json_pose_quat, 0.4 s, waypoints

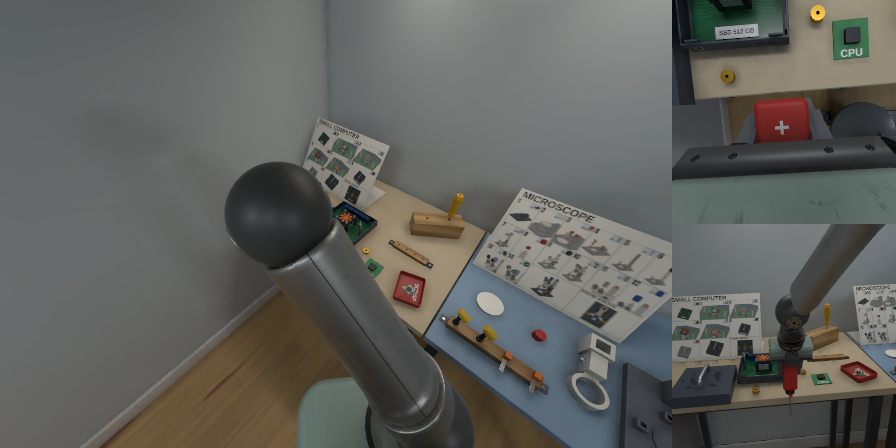R 502 148 116, 31 -31 -90, -72 -69 -1, 42. Head -5 46. Camera 13 144 740, 69 -6 -72, -8 -100 0
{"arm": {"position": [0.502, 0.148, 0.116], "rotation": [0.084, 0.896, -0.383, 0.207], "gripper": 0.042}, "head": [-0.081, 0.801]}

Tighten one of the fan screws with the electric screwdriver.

{"arm": {"position": [0.555, 0.120, 0.188], "rotation": [0.060, 0.935, -0.276, 0.215], "gripper": 0.032}}
